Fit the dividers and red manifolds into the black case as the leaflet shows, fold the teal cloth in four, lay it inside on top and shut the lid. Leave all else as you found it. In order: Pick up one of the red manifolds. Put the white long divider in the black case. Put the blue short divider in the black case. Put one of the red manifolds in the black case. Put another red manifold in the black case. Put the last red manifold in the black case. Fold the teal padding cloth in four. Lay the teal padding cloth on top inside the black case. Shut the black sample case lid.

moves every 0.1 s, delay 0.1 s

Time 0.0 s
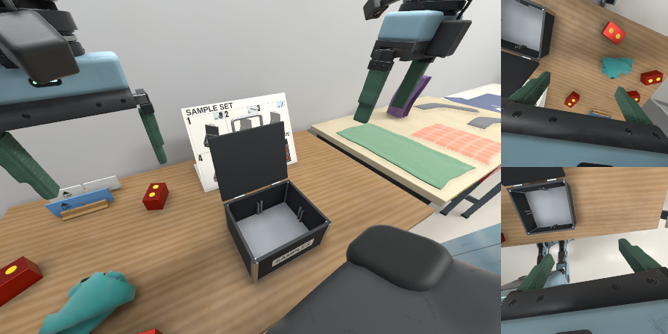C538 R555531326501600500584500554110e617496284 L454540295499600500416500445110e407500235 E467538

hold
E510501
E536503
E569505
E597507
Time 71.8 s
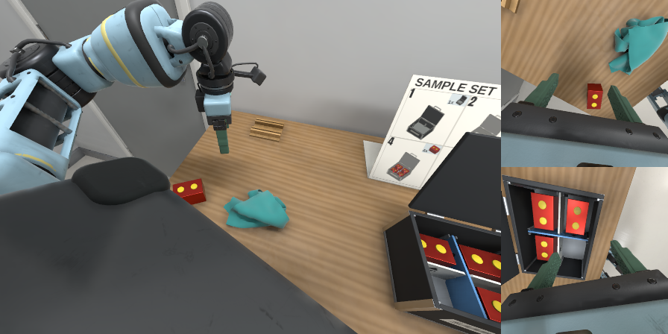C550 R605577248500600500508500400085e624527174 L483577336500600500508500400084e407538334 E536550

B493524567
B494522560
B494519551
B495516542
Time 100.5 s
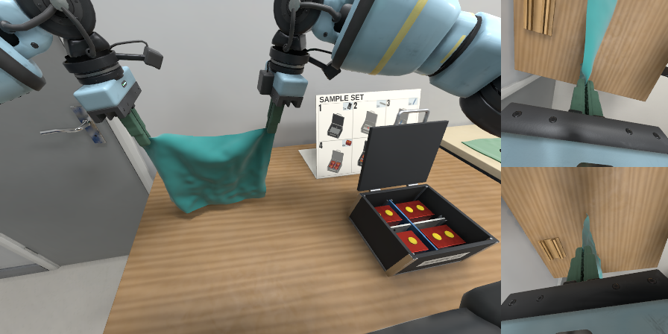C541 R511554344487599504518506402002e583517305 L444554331510599508519506402002e392526270 E489541

R506524474498500493500 L504524474496500506500
R505525474498500493500 L504525475495500506500
R505528476498500495500 L504528476496500504500
R505532477499500497500 L504532476498500502500
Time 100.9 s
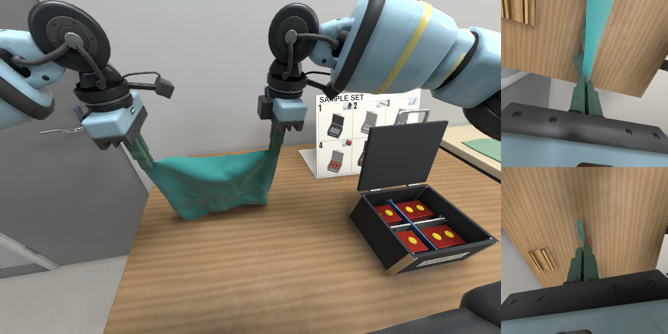C541 R513564334496600501519502402002e586519305 L446564321503600503519502402002e389529269 E489541

R505536477499500498500 L505536477499500501500
R504539477e510512500 L505540477499500501500
R504541478 L505541478e490517494
R504541478 L504541478e490516493
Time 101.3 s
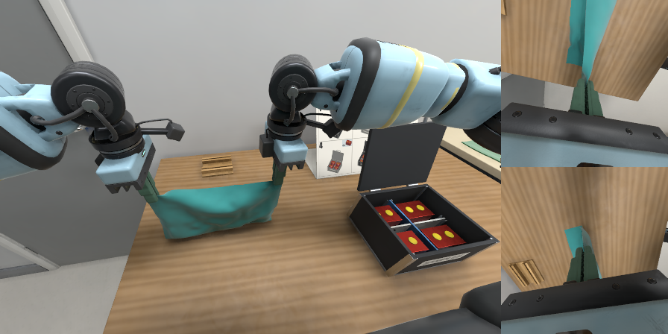C541 R515579324499600500519500402002e590524305 L448579310500600501519501402002e384537267 E489541

R504540478 L504539478
R504541477 L504541478
R504539477 L504540478
R504536477 L504537477
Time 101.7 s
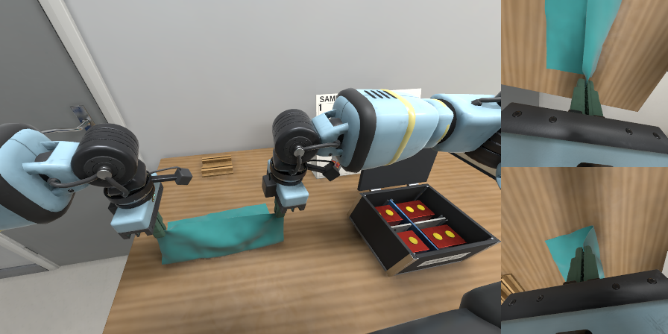C541 R517597314500600500519500402002e593532306 L450597301500600500519500402002e381545264 E489541

R504529476 L505529476
R505522475 L505521475
R506516474 L505516474
R505513473e501504500 L505513473e498505497
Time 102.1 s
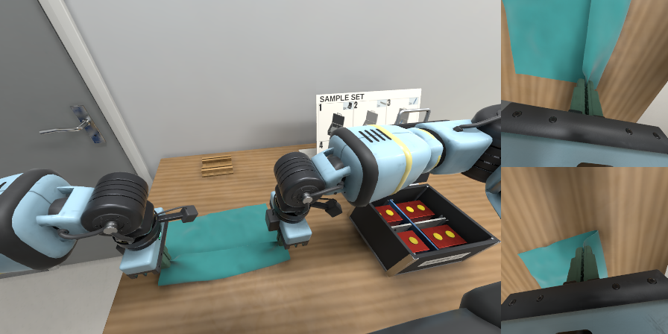C541 R519610303500600500519500402002e594538306 L452610290500600501518500402002e379552262 E489541

R505512473 L505512473
R505511475 L505511476
R503507485 L503507485
R501502495 L501502495
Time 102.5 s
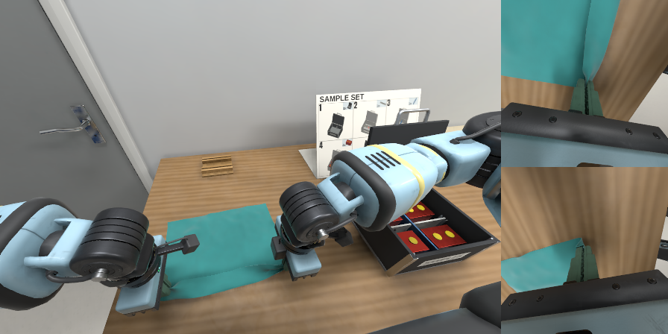C541 R521616291499600500519500402002e595541306 L454616278500600501518500402002e378555261 E489541

hold
L500500500
R499498502 L499498502
R496487515 L496487514
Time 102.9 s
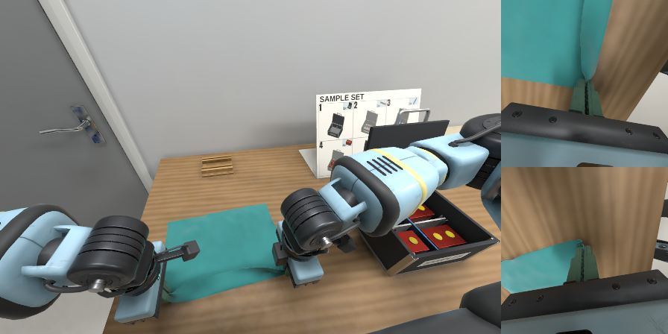C541 R522616290500600500519500402002e594542306 L454616277500600500518500402002e378555260 E489541

R492477529 L493476527
R490476538500499500500 L491475535500499500500
R489481541500498500500e495487501 L490481538500497500500
R489487542500497500500 L490488539500497500500
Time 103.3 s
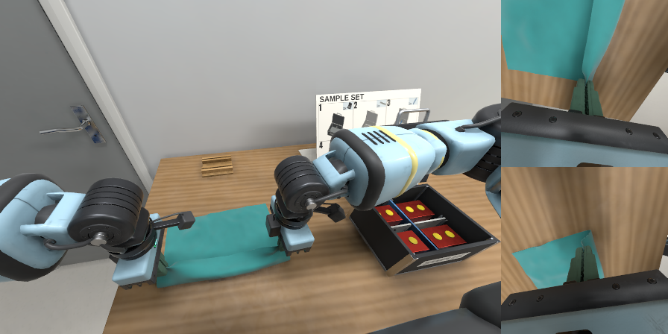C541 R519609301500600500520500402002e594538306 L451609287500600500519500402002e378551261 E489541

R489494541501497500500 L490494539500497500500
R489503539 L490503537
R489509537 L490509535e508501508
R490513534 L491513532
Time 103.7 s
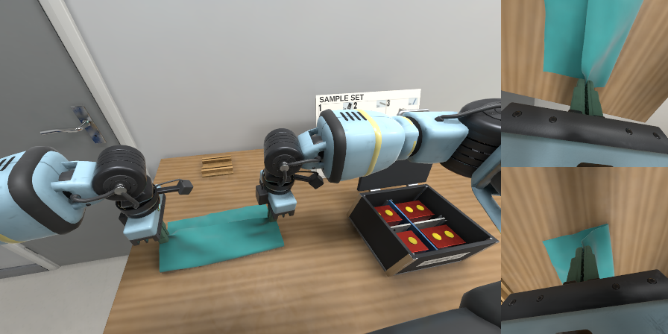C541 R513607321500600500523500403002e589537308 L446607306500600499523499403002e380550264 E489541

R492515531 L492515529
R493516526 L494517524
R494518521 L495518519
R495519518 L496519516
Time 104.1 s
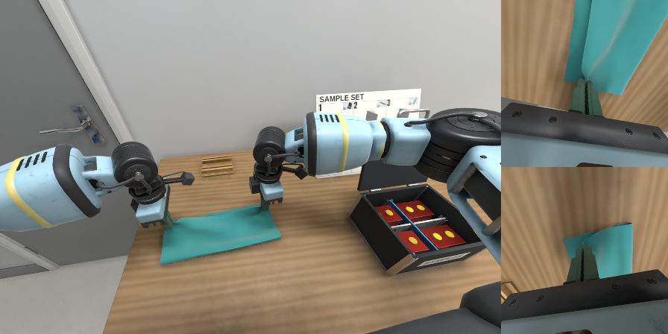C541 R510613333500600500523500403002e582541310 L443614318500600500523500403002e384552267 E489541

R496519515e491508502 L496519514
R497511509 L498511509
L499504503
R500500500
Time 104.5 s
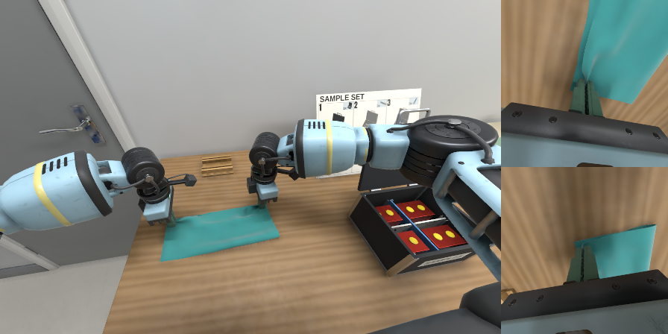C541 R508620338500600500523500403002e578545311 L442620322500600500523500403002e386555268 E489541

L500500499
hold
hold
hold
R500500499500500500522 L500499500500500500522
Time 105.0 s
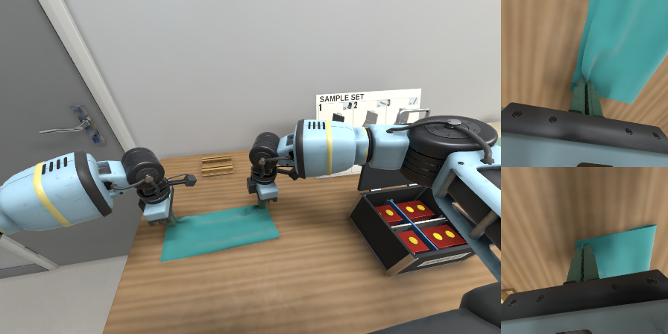C541 R509620339500600500523500403002e578545311 L442620322500600500523500403002e386555268 E489541

hold
L500500500
hold
hold
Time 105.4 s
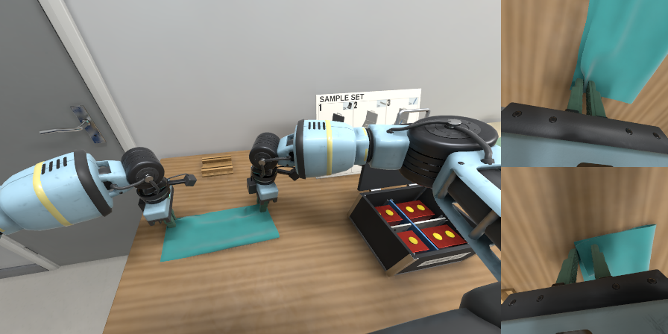C541 R509620338500600500523501403024e578545311 L442620323500600500523500403015e386555268 E489541

hold
R500492502 L500492502
R499479505 L499478505
R498471506500501500500 L496469504
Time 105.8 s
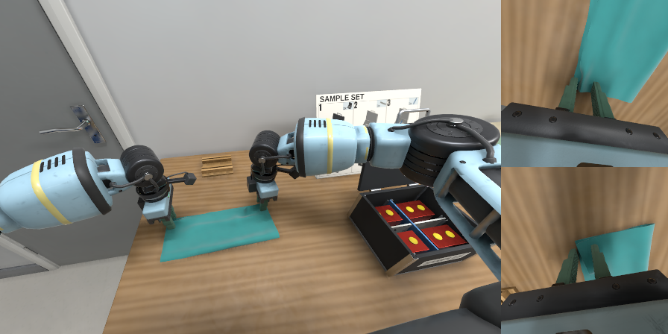C541 R508617339500600500523500403024e578544311 L442617323500600500523500403024e386555268 E489541

R496472503500504500500 L491469497
R492478498499510500500 L483472486500500500519
R488485492499518500500 L475476474
R485489487500523500513 L469479466500500500529e468488466
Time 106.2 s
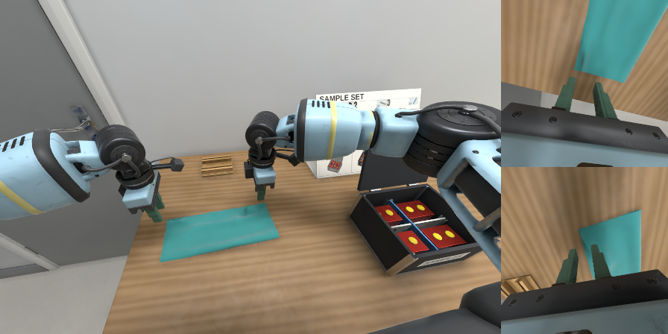C541 R506606339499600500512500401024e577539311 L436604320500600501523501403038e382549266 E489541

R484490485500525500500 L467480463e468488462
R484491485500525500534e489490500 L467481462e471490460
R484492485500525500500 L468481462
R484491486500525500509 L468480463
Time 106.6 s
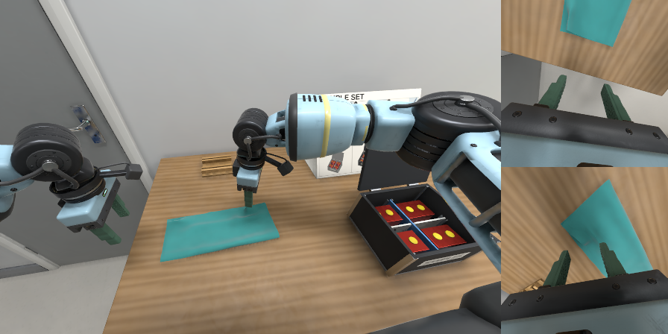C541 R499602333499600500475500403057e573536311 L422595304500600501523501403060e369544250 E489541

R485493485499525500500 L468481463
R484491485499525500500 L475485471
R484491485500525500500 L488493486
R485491486500525500500
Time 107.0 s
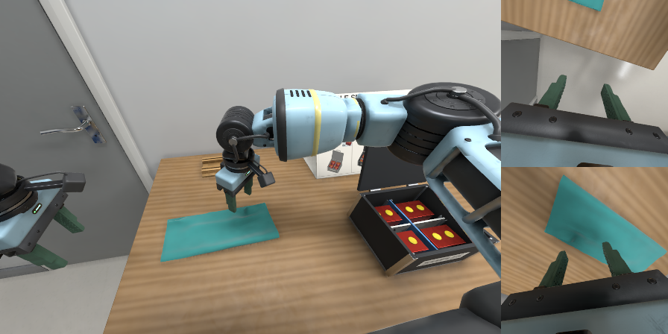C541 R492598327500600500440500420060e567533312 L410588291500600501523501403060e361543232 E489541

R485492486500525500500 L500500501
R484492486499524500500
R484491485499524500500e486489498
R485491486500525500500e486486496
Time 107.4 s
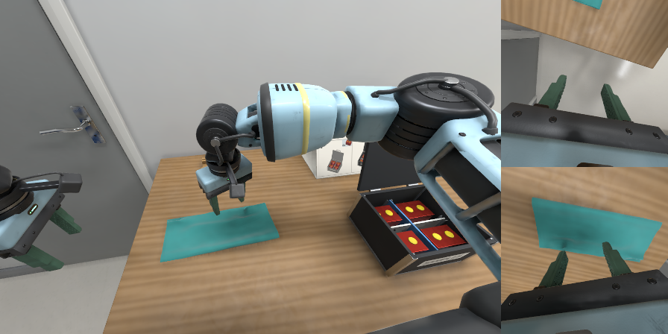C541 R485595320500600500415499447060e561530311 L410588290500600500523500403060e360542231 E489541

R485492485500525500500e486488496
R488494489500519500500e489495498
R494497495500509500500e495498499
R498498499
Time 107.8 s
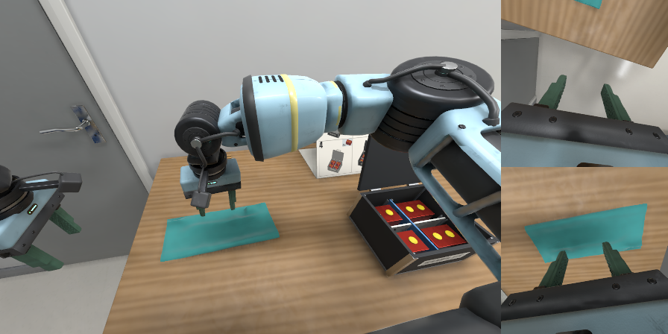C541 R479591315500600500403500476060e556526310 L410588290500600500523500403060e360543231 E489541

hold
hold
L500500500
R500503501
R498519504500501500500
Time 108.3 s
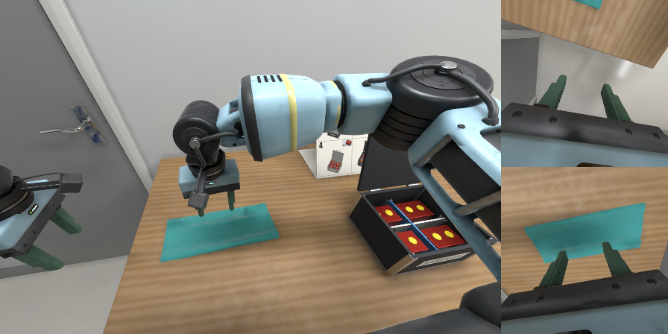C541 R479591315500600500403500476060e555525309 L410588290500600500523500403060e360542231 E489541

R497536508500501500503
R496544509500501500500
R496542509500501500500
R497537506500501500500
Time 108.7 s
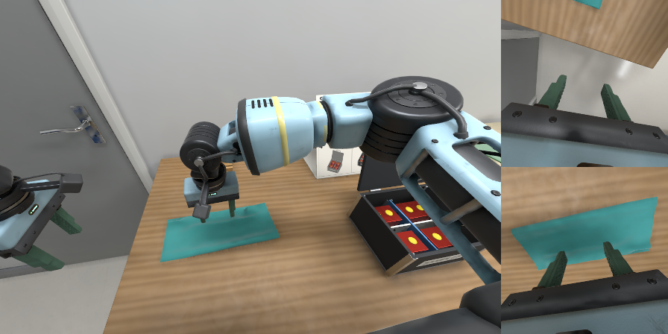C541 R478604318500600500403500478063e553532311 L410588290500600500523500403060e360542231 E489541

R499531504
R500526502
R500521500
R499513500
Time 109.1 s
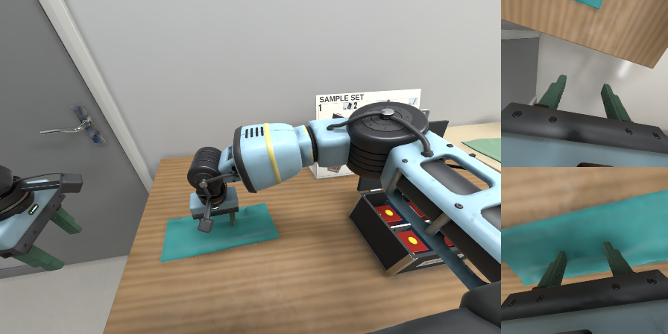C541 R477619320500600500402500478063e550541311 L410588290500600500523500403060e360542231 E489541

hold
R500502499500500500497
R500502499500500500490
R500502500500500500490
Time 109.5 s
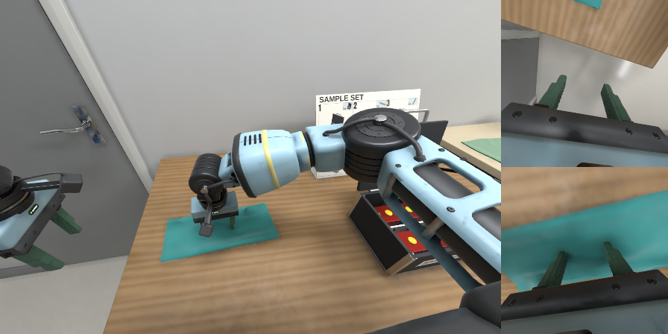C541 R477622320500600500402500479060e550542311 L410588290500600500523500403060e360542231 E489541

R501502500500500500490
R501502500499500500490
R501502500499500500490
R500502500500500500490
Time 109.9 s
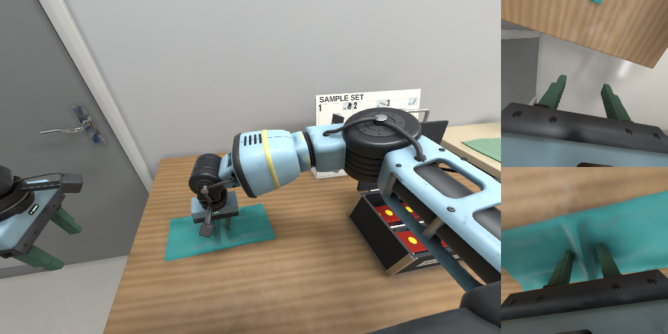C541 R477622320500600500402500479041e550542311 L410588290500600500523500403060e360542231 E489541

R500502499500500500490
R500502499500500500490
R500502500500500500490
R501502500500500500490
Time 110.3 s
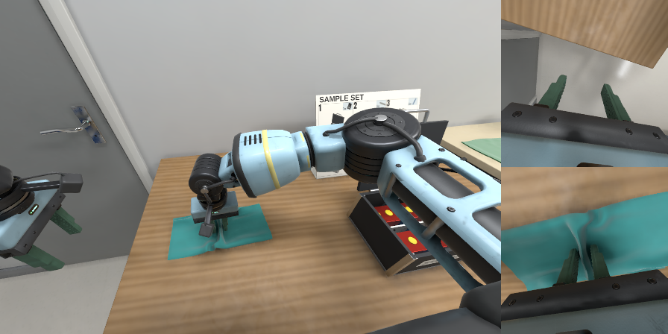C541 R477622320500600500402500479022e550542311 L410588290500600500523500403060e360542231 E489541

R501502500499500500492
R500502500499500500494
hold
hold
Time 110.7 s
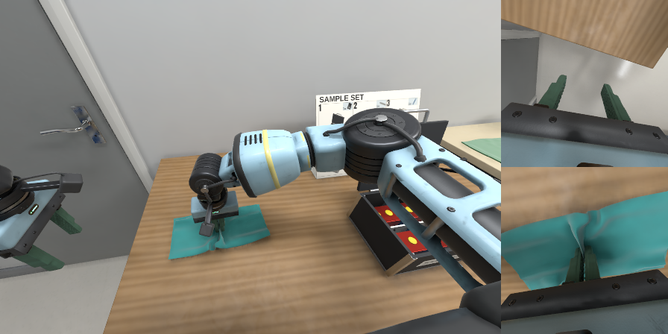C541 R477622320500600500402500479004e550542311 L410588290500600500523500403060e360542231 E489541

R501502500500500500495
hold
hold
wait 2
R501490500
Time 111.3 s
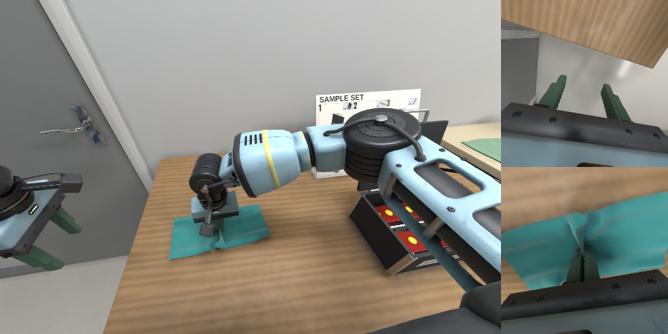C541 R477622320500600500402500478003e550542312 L410588290500600500523500403060e360542231 E489541

R501477500
R500468500
R500465499e504478498
R500460499
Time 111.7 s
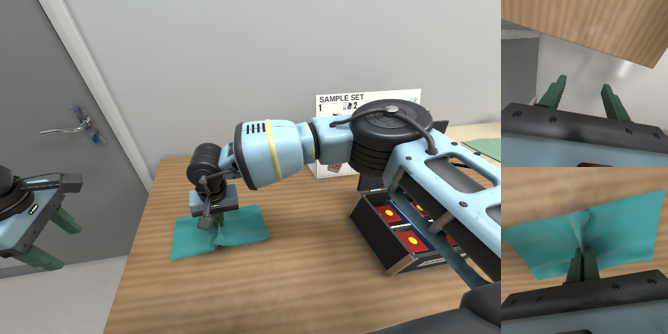C541 R477613320500600500402500479003e551538311 L410588290500600500523500403060e360542231 E489541

R500457500
R501456500
R501456500
R500456500
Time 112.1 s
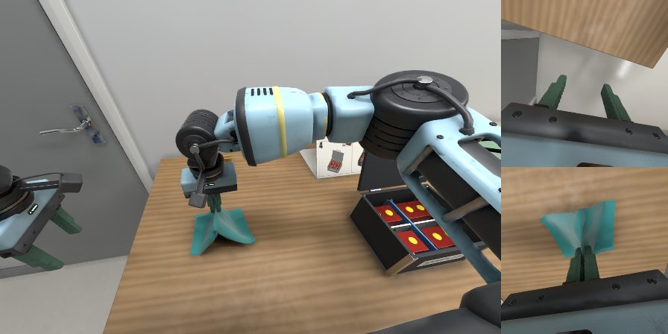C541 R477595320499600500402499479003e553528310 L410588290500600500523500403060e360542231 E489541

R500459500
R500475499
hold
R500500500
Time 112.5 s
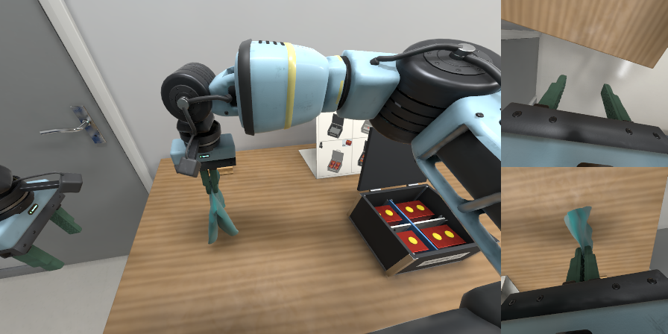C541 R477578320499600500402499479003e554520308 L410588290500600500523500403060e360542231 E489541

hold
hold
hold
hold
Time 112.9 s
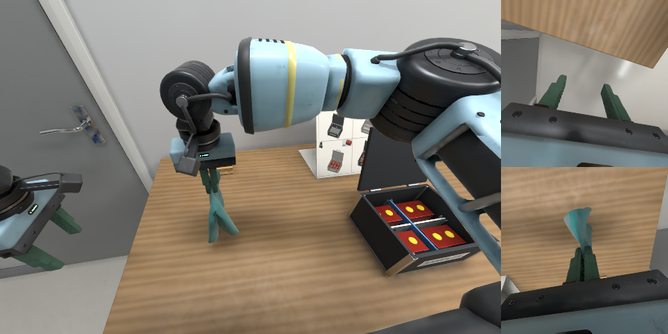C541 R477578320500600500402499479003e554520308 L410588290500600500523500403060e360542231 E489541

hold
hold
hold
hold
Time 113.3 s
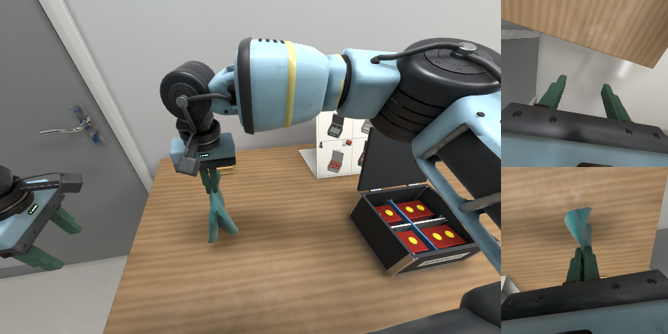C541 R477578320500600500402499479003e554520308 L410588290500600500523500403060e360542231 E489541

hold
hold
hold
hold
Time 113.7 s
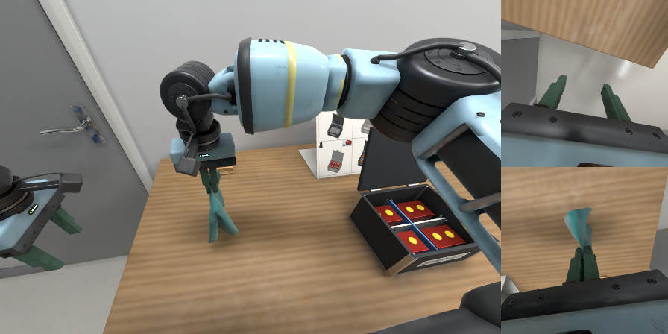C541 R477578320500600500402499479003e554520308 L410588290500600500523500403060e360542231 E489541

hold
R521495498
R542491495
R552489493e552490496
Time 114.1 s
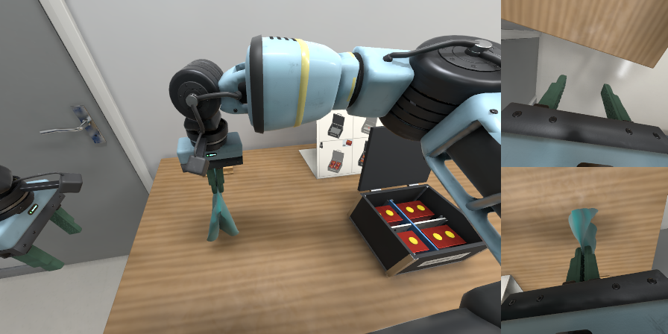C541 R481578319500600500402500478003e557520308 L410588290500600500523500403060e361542231 E489541

R552490493e551492493
R551493493e549496491
R551495493500501499500
R552497493
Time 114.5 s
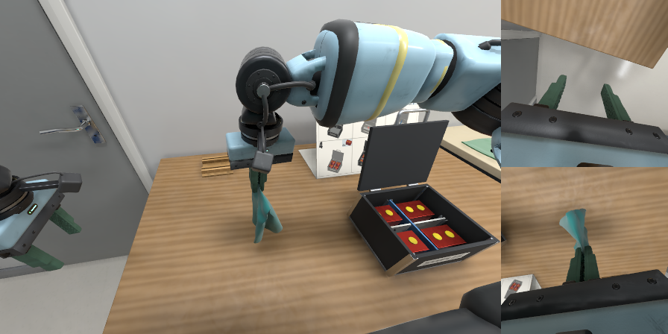C541 R506573316499600500402499479003e580516305 L410588290500600500523500403060e360542231 E489541

R552497493500501499500
R552498493499502499500
R551498493
R551498493500501500500e547508472
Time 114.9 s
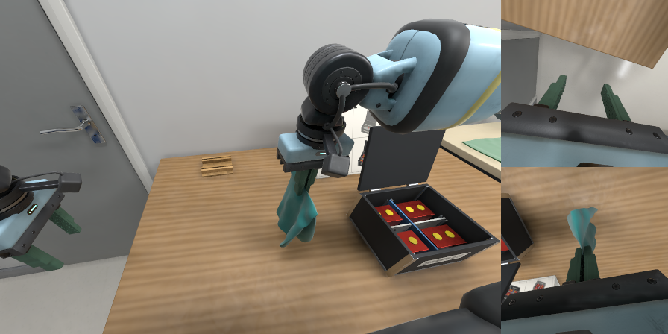C541 R528572313500600500402500481003e601519298 L410588290500600500523500403060e360542231 E489541

R552498493500501500500e544509469
R551498493
R551499494500501499500
R550500495500502499500
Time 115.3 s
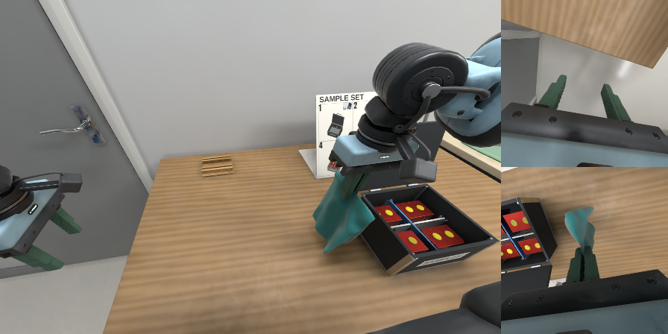C541 R551572310499600500402499482003e621524285 L410588290500600500523500403060e360542231 E489541

R548501496
R545505500
R543509504
R541512507
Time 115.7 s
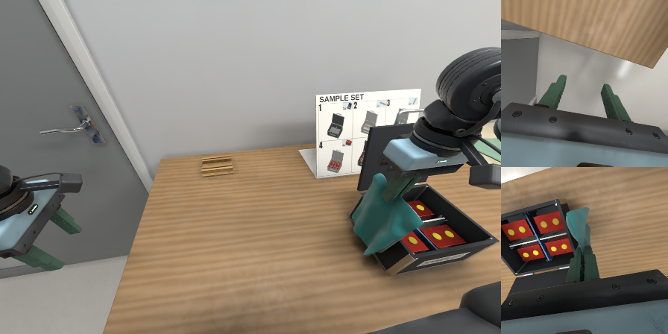C541 R572573309499600500401499484003e635533270 L410588290500600500523500403060e360542231 E489541

R540513507
R540512507
R541512507
R540513507
